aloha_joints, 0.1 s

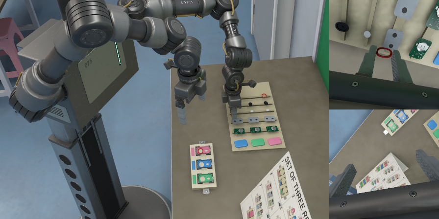R joints 143 -8 -131 102 -32 42 -157, 457 8 421, 0 0 -100, 0 100 0, 110. L joints 74 55 -109 106 -60 -17 -8, 416 388 52, 0 0 -100, 57 -82 0, 28. Torso joints 844. Camera 986 -834 1349, -44 59 -68, 85 52 -11
[1.289, 0.966, -1.905, 1.842, -1.054, -0.303, -0.136, 0.26, 2.490, -0.139, -2.285, 1.774, -0.551, 0.740, -2.744, 1.00, 0.844]

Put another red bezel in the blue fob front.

[1.303, 0.843, -1.928, 1.895, -1.084, -0.339, 0.026, 0.24, 2.491, -0.138, -2.284, 1.773, -0.552, 0.742, -2.745, 1.00, 0.843]
